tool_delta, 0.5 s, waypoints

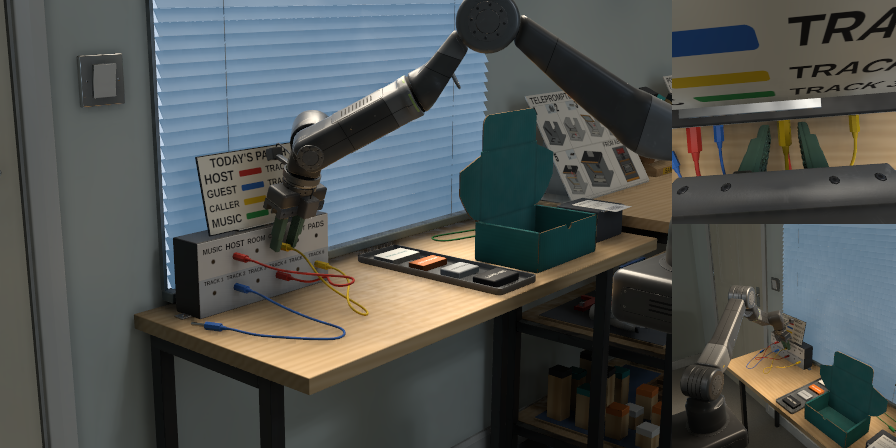R -102 443 1743, -26 93 25, 69 0 73, 30. Base. Camera 552, 0 23 97, 100 1 0

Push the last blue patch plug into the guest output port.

R480447470502500494500 B500500500
